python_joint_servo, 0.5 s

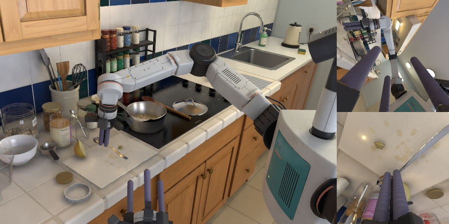R joints 127 47 49 88 81 91 -40, 681 -349 962, 11 -9 -99, -70 70 -14, 8. L joints 85 51 71 108 65 -67 -37, 540 1 1057, 0 -88 47, 0 47 88, 82. Torso joints 662. Camera 598 690 1618, -13 -89 -44, -99 11 8
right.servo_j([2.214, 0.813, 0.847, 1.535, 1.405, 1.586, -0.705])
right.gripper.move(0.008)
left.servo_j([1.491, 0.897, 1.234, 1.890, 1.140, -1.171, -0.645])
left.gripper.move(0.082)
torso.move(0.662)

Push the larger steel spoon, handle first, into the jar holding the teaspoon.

right.servo_j([2.402, 0.869, 0.807, 1.640, 1.165, 1.473, -0.675])
right.gripper.move(0.000)
